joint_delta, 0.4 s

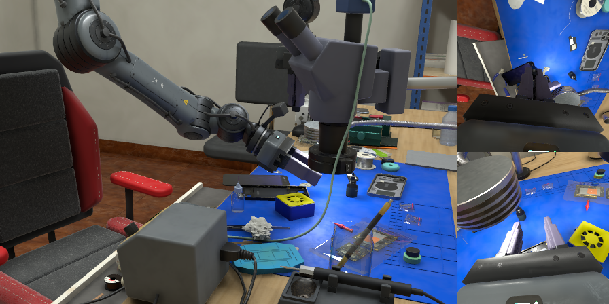R joints 21 11 -90 68 44 -25 -137, 460 57 805, 84 32 -45, 35 -94 -1, 44. L joints 74 39 -107 117 -71 -23 78, 338 170 929, 0 0 -100, 100 5 0, 9. Torso joints 550. Base. Camera 946 -873 1160, -59 76 -29, 79 62 2

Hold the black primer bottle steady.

R581568479527313614549500 L500500500500499500500491 B500500500
